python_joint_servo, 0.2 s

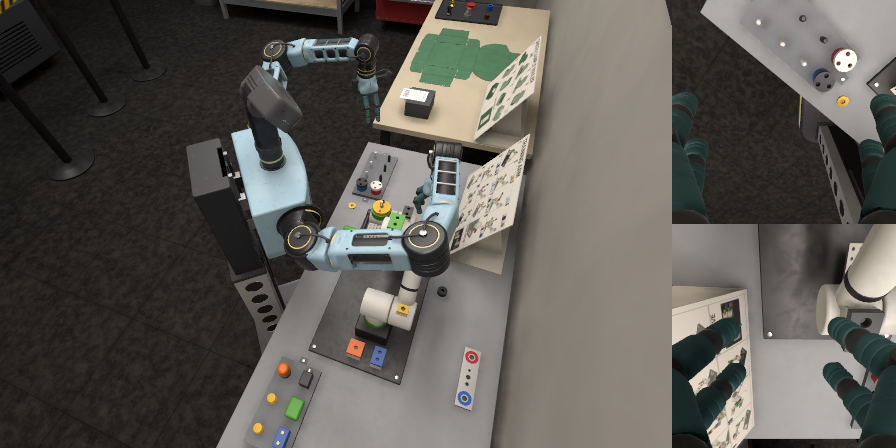R joints 109 37 -103 98 -75 87 98, 477 -132 997, 0 1 -100, -78 63 1, 58, tips 18 -37 131, 19 37 131, -19 37 131, -19 -37 131. L joints 130 67 -114 105 -73 99 -54, 438 326 1061, 0 0 -100, 0 -100 0, 112, tips 19 66 131, 19 -66 131, -19 -66 131, -19 66 131. Torso joints 667. Base. Camera 18 -739 1896, 15 59 -80, 95 -32 -6
right.servo_j([1.908, 0.648, -1.796, 1.711, -1.305, 1.513, 1.703])
right.gripper.move(0.058)
right.move_thumb(0.018, -0.037, 0.131)
right.move_index(0.019, 0.037, 0.131)
right.move_middle(-0.019, 0.037, 0.131)
right.move_ring(-0.019, -0.037, 0.131)
left.servo_j([2.261, 1.177, -1.992, 1.835, -1.268, 1.720, -0.944])
left.gripper.move(0.112)
left.move_thumb(0.019, 0.066, 0.131)
left.move_index(0.019, -0.066, 0.131)
left.move_middle(-0.019, -0.066, 0.131)
left.move_ring(-0.019, 0.066, 0.131)
torso.move(0.667)
base.move(0.000, 0.000, 0.000)

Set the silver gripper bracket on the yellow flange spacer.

right.servo_j([1.892, 0.736, -1.845, 1.614, -1.343, 1.503, 1.519])
right.move_index(0.019, 0.038, 0.131)
right.move_middle(-0.019, 0.038, 0.131)
left.servo_j([2.262, 1.176, -1.992, 1.835, -1.268, 1.721, -0.944])
